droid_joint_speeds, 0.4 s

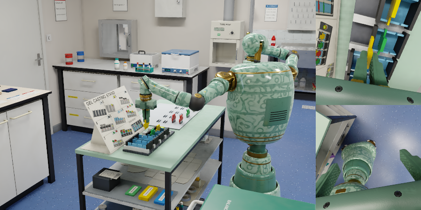R joints 119 51 -89 115 -113 124 -157, 409 -216 237, 0 0 -100, 0 -100 0, 110. L joints 117 128 -86 85 130 -139 -38, 81 718 126, 1 -2 -100, -73 -69 1, 7. Torso joints 327. Base. Camera -1635 1361 741, 89 -37 -28, -38 -92 0

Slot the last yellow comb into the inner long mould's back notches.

[-0.02, 0.00, -0.01, 0.00, -0.01, -0.02, 0.00, 0.00, 0.19, -0.12, -0.04, -0.62, -0.41, 0.14, -0.63, 1.00, 0.007, 0.000, 0.000, 0.000]
